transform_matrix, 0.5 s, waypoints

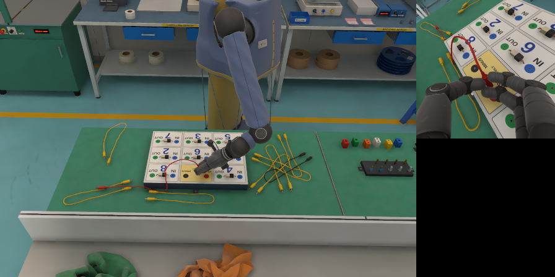R 465 -863 86, -58 -26 -77, -11 96 -24, 0, tips 0 -11 159, 15 12 160, -15 2 156. Base. Camera 1166 -1551 1194, -50 53 -68, 71 70 2
matrix: -0.805 -0.106 -0.583 0.465 0.060 0.964 -0.258 -0.863 0.590 -0.242 -0.770 0.086; gripper: 0.000; thumb: 0.000 -0.011 0.159; index: 0.015 0.012 0.160; middle: -0.015 0.002 0.156
base: 0.000 0.000 0.000

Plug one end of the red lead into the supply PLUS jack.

matrix: -0.794 -0.110 -0.597 0.477 0.063 0.963 -0.262 -0.860 0.604 -0.246 -0.758 0.074; thumb: 0.000 -0.009 0.158; index: 0.015 0.003 0.154; middle: -0.015 0.005 0.158
base: 0.000 0.000 -0.001
